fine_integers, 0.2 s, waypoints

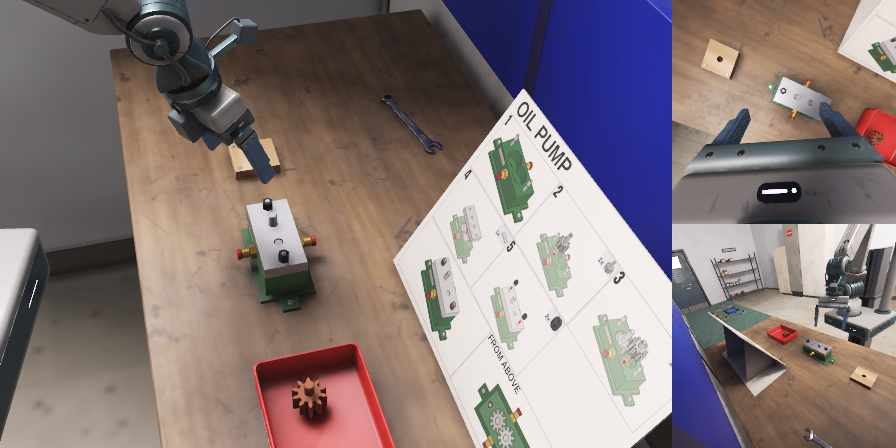R 460 201 164, 31 15 -94, 66 -75 10, 101. Camera 551 -626 830, 3 72 -69, 100 -4 1
46015,20070,16436,-28633,-11060,-5442,10078

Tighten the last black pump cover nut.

44408,19265,17682,-27175,-14065,-7847,11000
